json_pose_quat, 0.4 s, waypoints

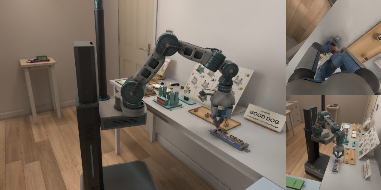R 440 -336 71, 0 0 -100, 96 27 0, 9, tips 0 -14 157, -23 0 94, 0 14 158, 17 0 122. Base. Camera -178 -1048 528, 28 89 -36, 96 -29 2
{"arm": {"position": [0.440, -0.336, 0.071], "rotation": [0.002, -0.604, -0.797, -0.001], "gripper": 0.009, "thumb": [0.000, -0.014, 0.157], "index": [-0.023, 0.000, 0.094], "middle": [0.000, 0.014, 0.158], "ring": [0.017, 0.000, 0.122]}, "base": [0.000, 0.000, 0.000]}

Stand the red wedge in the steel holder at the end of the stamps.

{"arm": {"position": [0.440, -0.336, 0.069], "rotation": [0.000, -0.605, -0.796, -0.002], "gripper": 0.000, "thumb": [0.000, -0.008, 0.154], "index": [-0.023, 0.000, 0.098], "middle": [0.000, 0.005, 0.154], "ring": [0.025, 0.000, 0.106]}}
